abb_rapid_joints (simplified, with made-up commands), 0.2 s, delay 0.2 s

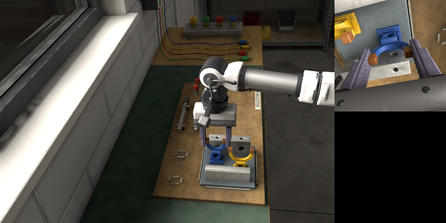R joints -85 104 86 92 76 93 79, 664 332 94, 0 0 -100, 100 5 0, 56. Torso joints 544. Camera 548 1147 782, 24 -79 -57, -97 -23 -9
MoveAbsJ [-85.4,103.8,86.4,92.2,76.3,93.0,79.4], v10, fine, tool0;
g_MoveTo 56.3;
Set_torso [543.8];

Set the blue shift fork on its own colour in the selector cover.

MoveAbsJ [-85.5,103.5,86.6,92.6,76.6,92.7,79.2], v10, fine, tool0;
g_MoveTo 68.3;
